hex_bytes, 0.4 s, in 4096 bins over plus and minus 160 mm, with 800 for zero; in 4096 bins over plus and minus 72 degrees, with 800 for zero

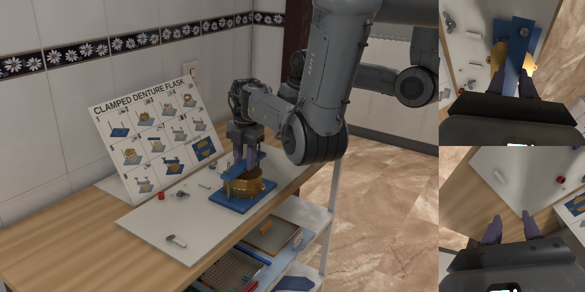R 222 493 1216, -19 97 15, -90 -11 -43, 44. L 68 524 959, 0 100 0, 79 0 -61, 32. Base. Camera 633, 0 44 90, 100 1 0

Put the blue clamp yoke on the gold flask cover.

8008008008008008008808037FC7FD80080080083C800800800
